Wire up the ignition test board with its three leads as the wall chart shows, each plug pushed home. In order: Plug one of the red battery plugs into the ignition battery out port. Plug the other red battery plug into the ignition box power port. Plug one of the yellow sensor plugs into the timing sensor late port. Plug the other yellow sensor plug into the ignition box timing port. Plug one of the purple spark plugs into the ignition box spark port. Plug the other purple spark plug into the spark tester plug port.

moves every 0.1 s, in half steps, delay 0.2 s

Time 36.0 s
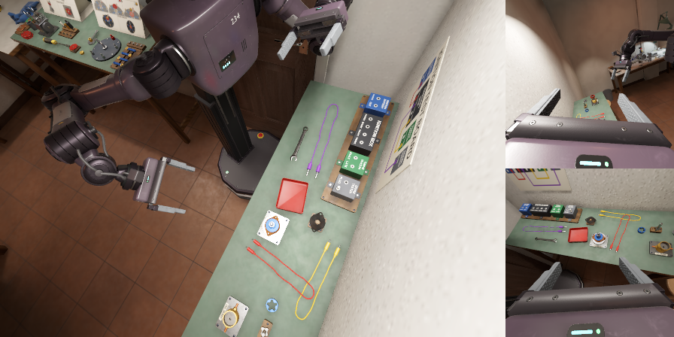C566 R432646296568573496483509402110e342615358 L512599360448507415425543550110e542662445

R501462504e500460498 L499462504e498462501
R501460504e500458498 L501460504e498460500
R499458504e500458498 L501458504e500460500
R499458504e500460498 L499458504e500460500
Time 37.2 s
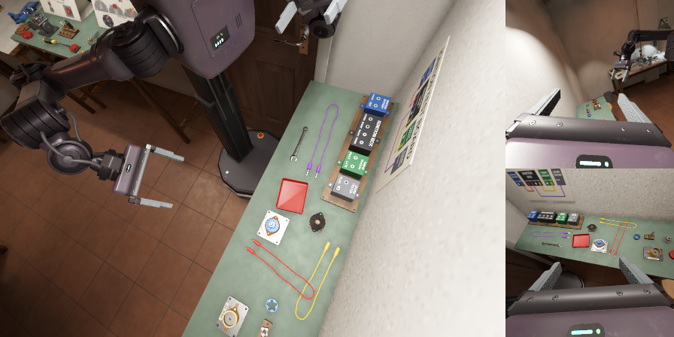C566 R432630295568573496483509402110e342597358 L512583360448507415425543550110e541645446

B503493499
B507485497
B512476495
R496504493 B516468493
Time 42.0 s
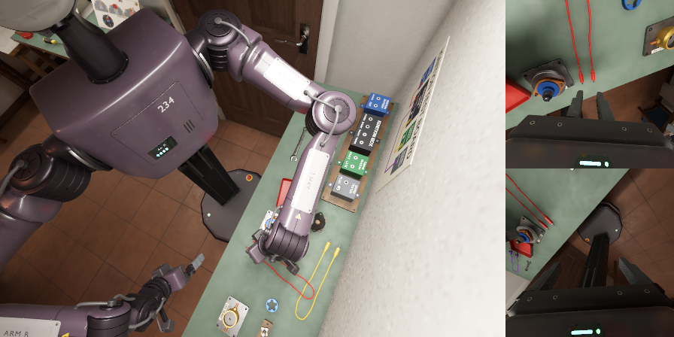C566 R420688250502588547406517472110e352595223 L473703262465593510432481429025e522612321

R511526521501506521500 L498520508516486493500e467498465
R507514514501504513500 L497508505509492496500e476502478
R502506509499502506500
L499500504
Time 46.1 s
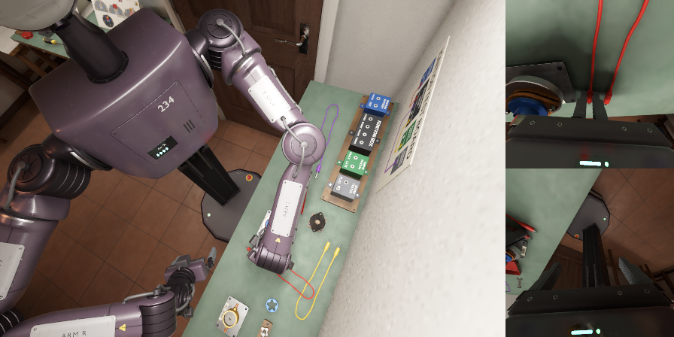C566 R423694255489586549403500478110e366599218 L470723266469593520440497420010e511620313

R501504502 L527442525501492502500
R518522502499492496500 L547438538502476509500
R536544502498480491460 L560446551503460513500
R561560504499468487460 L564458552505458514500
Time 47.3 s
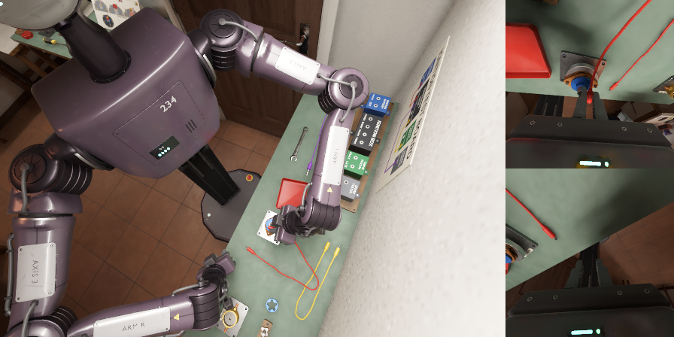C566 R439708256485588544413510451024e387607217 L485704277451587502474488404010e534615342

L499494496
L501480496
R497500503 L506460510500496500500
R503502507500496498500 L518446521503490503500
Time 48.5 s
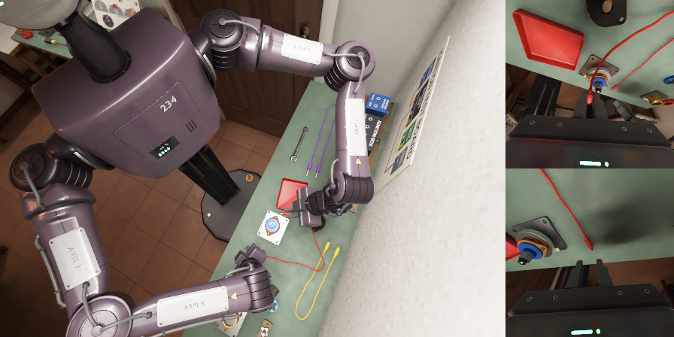C566 R465707257472590534443513419024e421605226 L500695287440580498502500400010e539612358

R504508493486486497500
R499510496490492498500
R496508499
hold
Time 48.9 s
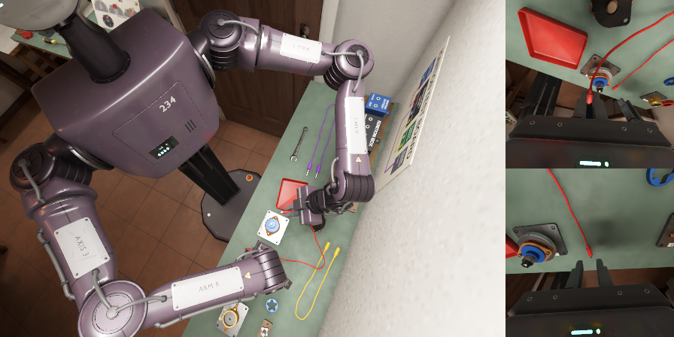C566 R468708255471593521453505412024e427601230 L500695288440580499503501400010e539612358

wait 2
R496498501
L496500499
L494500499
L494498499
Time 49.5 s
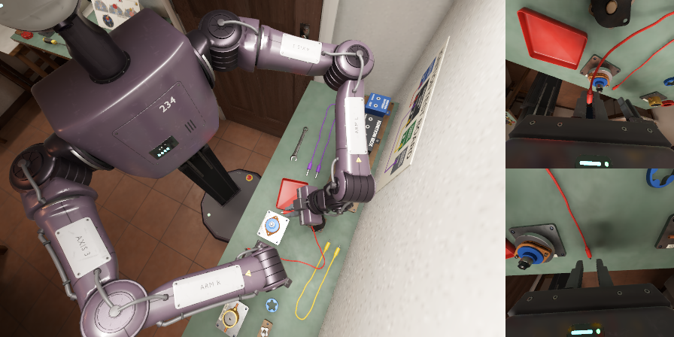C566 R468709255471594520453505412024e427601230 L500695288440580499503501400010e539612358

hold
hold
R495506503500494500500
R490516506500490500500
R485530513498482500500
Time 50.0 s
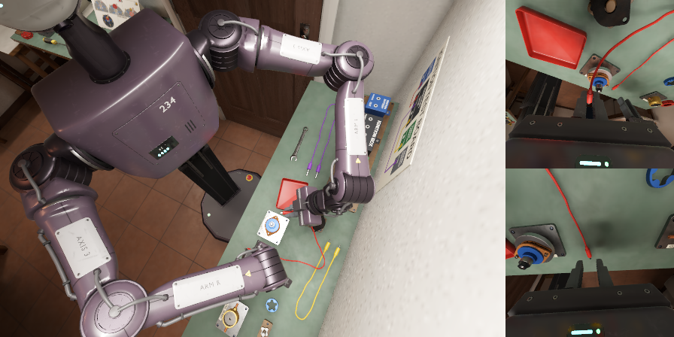C566 R468709255471594520454505411024e428601230 L499695287440580499503501400010e539612358

R482540514499476498500
R484542515500482498500
R487538511500492500500
R490532506500496500500
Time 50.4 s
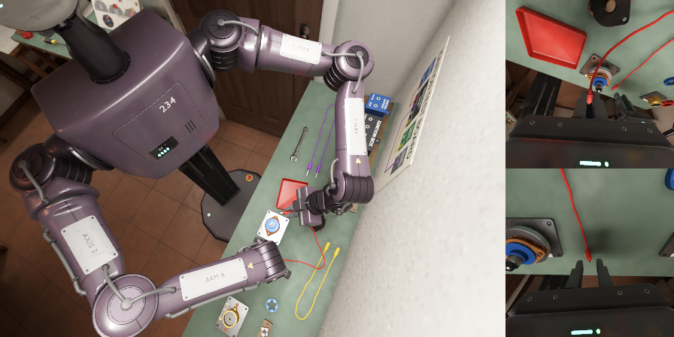C566 R465716257469594516467505406024e430605233 L499695287440580499503501400010e539612358

R493526503
R496518501
R498510501
hold
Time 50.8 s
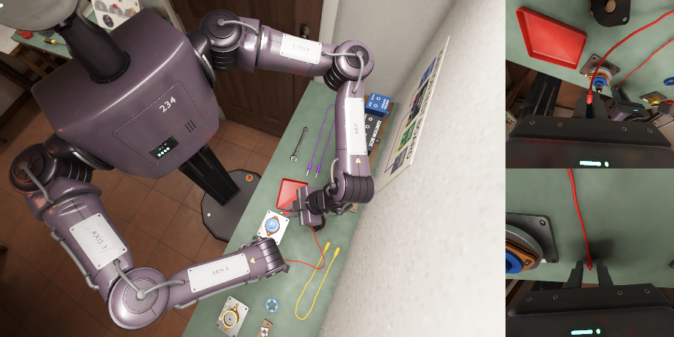C566 R464723259468594515469505405024e431609235 L499695287440580499503501400010e539612358

hold
R498498501500500500475
R498496501
R498496501
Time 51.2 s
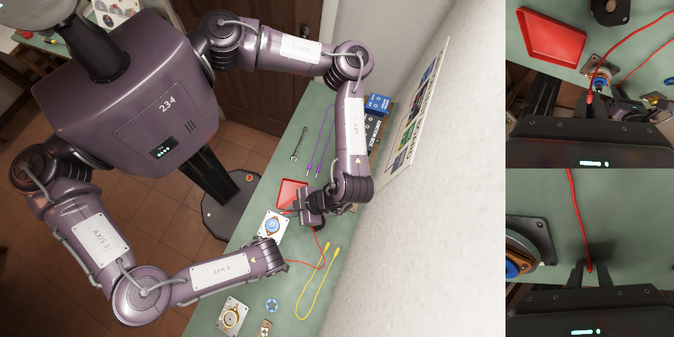C566 R464724259468594515469505405024e432609235 L499695287440580499503501400010e539612358

hold
hold
hold
hold
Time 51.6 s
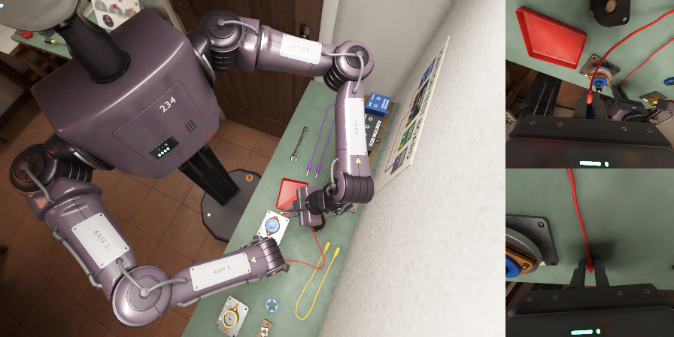C566 R464724259468594515469505405011e432609235 L499695287440580499503501400010e539612358

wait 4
R494498499
hold
hold
hold
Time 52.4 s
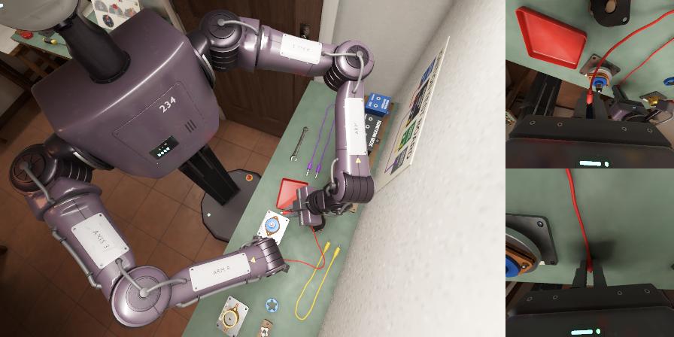C566 R464724258468594515469505405010e431609235 L499695287440580499503501400010e539612358

R496488499 L498488501
R499474498499500498500 L498476501498500500500
R502454490498500491500 L502460500493500496500e507478512
R505440481496500483500 L506452499486500490500
R514438466490500465500 L513458497471504477500
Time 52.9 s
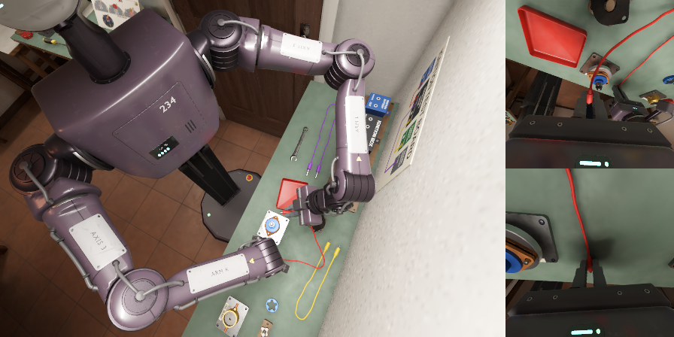C566 R464720258470594514469504405010e429605232 L499692287440580498503499400010e540609360

R523442456486500445500 L520468494455508465500
R528446451486500439500 L522478493450514459500
R528452449485500441500 L524486493451520456500
R529456447485500443500 L526494496455526454500
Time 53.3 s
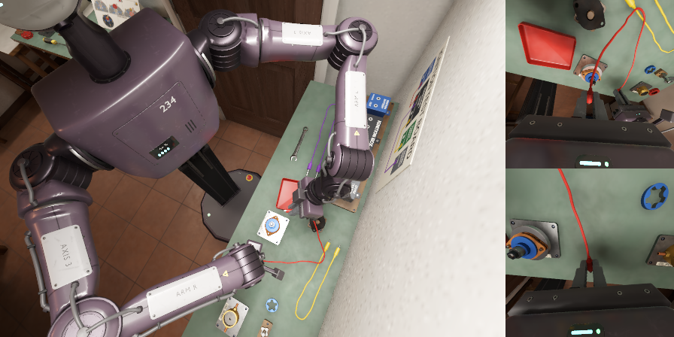C566 R469707250501600506471506404010e409594219 L504683286457588478495474404010e540605376

R529458445486500447500e401492485 L528496496462530454500
R527460445485498451500e411496493 L528498496466534453500
R527460445484498453500e412512498 L527500500470538452500
R525460448486500456500e417528505 L524500502477540451500
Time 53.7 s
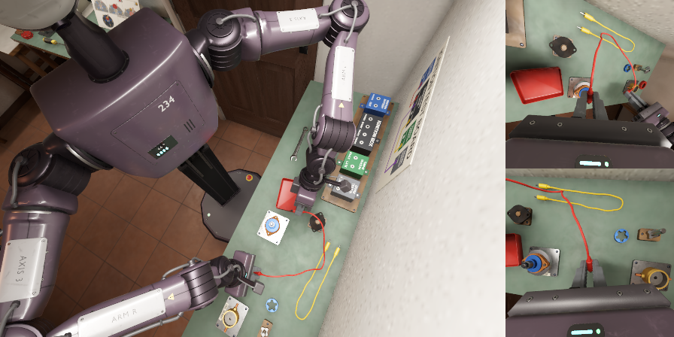C566 R475697238541591495474506404010e386592215 L510682285481588456462452421010e538603388

R522462450487500460500 L522498501479542450500
R521462454488500462500 L520496501483544451500
R518462457488500464500 L518494500487544452500
R515466464489498469500 L516496502490542455500
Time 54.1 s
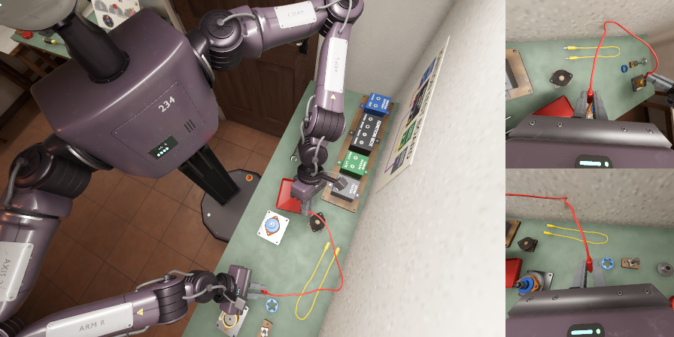C566 R481689226567573486476504403010e371597216 L515682285497583444424462447010e536602395

R513470470490500473500 L514496503494538457500
R509474478492500480500e484520507 L510494502496530466500
R506478483493500484500e488518505 L506494501498524475500
R502486490496500491500e495510503 L502494500500516484500
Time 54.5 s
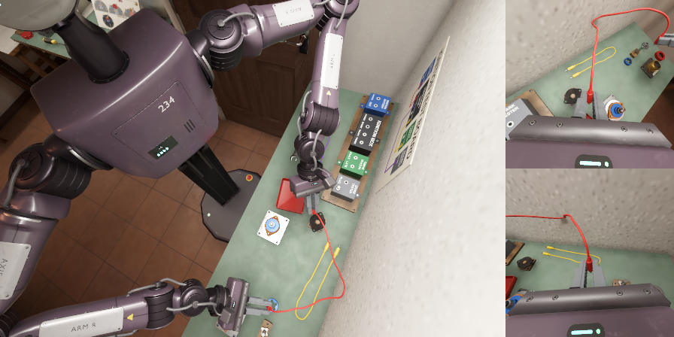C566 R484682218581555481477501403010e366600218 L519681285507578438404488475010e534601398

R501492494497500495500 L501496502500510490500
hold
R500498502500500498500
hold
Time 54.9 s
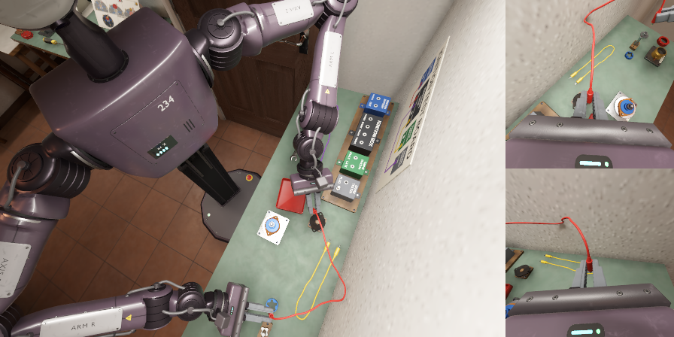C566 R485679216585549480477500403010e364601219 L520680285509577437401499486010e534601398

hold
L498498501500500498500
hold
R500498502
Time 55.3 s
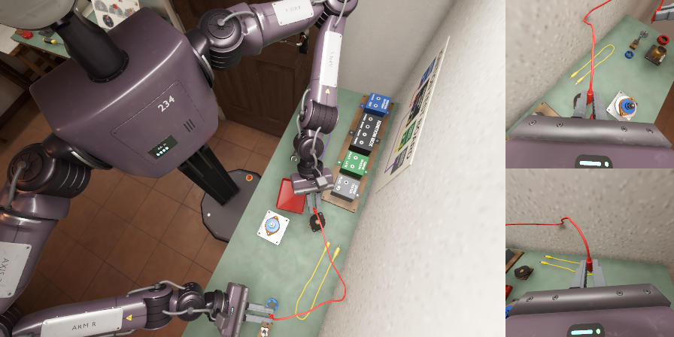C566 R485679216585549480477500403010e364601219 L520680285509577437401500486010e534601398

hold
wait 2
B500500502
B500501508
B500502518
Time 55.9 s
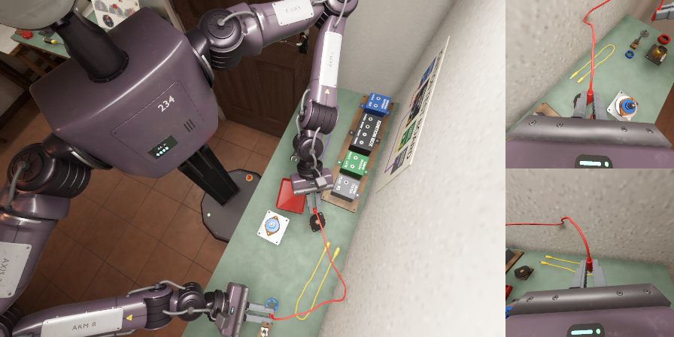C566 R486679216585549480477500403010e365601218 L520680285509578437401500485010e534601398

B500502527
R501498504 B500502536
B500503544
B499504552
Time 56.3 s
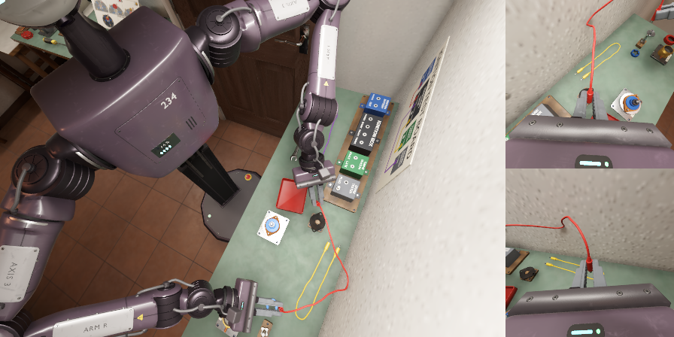C566 R496679223586549487485500401010e375601216 L525680294514578438402500478010e530601408

B499505558
B500505564
B500505569
B499505573
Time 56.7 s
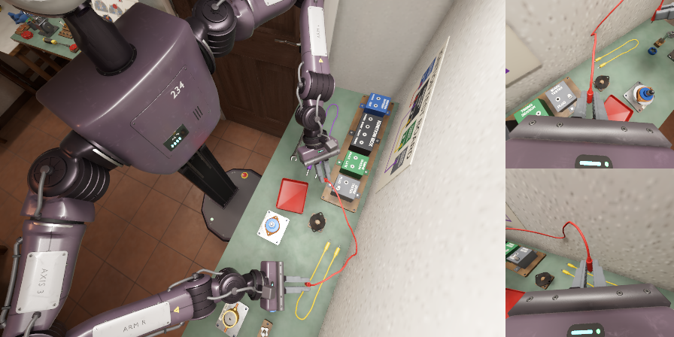C566 R517679241587549502503500400010e399601212 L532680316525578442408500461010e518601429

B499505577
L498498501 B499506579
B499506580
B500506579
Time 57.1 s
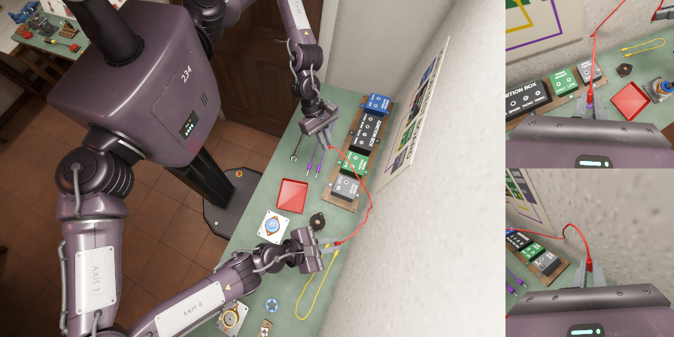C566 R539679269584549523526500403010e431601214 L537680346538578449420500441010e496601453

B500505578
B499505575
B499505572
B500505568
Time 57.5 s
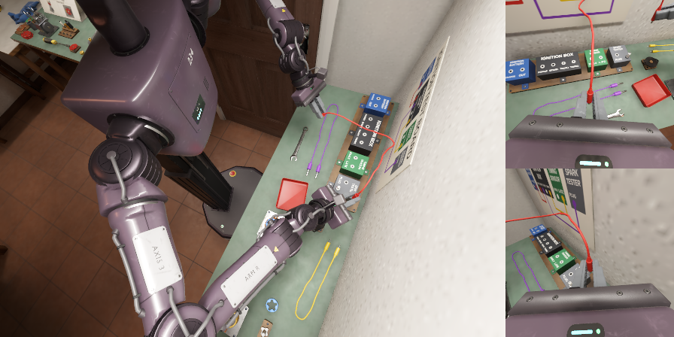C566 R554679304576549542548500413010e463601224 L534680378549578460436500423010e468601471

B500505563
B500505557
B500504550
B499503542
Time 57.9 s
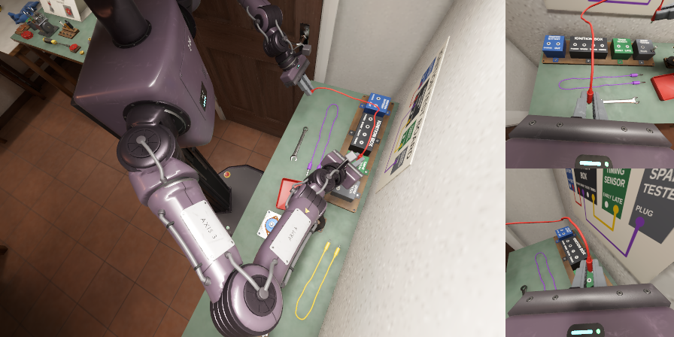C566 R560679333567549556565500424010e486601238 L525680402556577470453500412010e443601481

B499502533
B500502524
B500501515
B500500507
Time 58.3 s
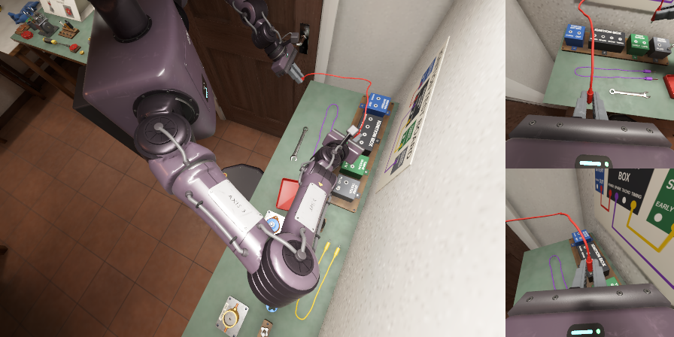C566 R561679350560549563572500431010e497601247 L519680415559577476462500407010e428601484

hold
hold
hold
hold
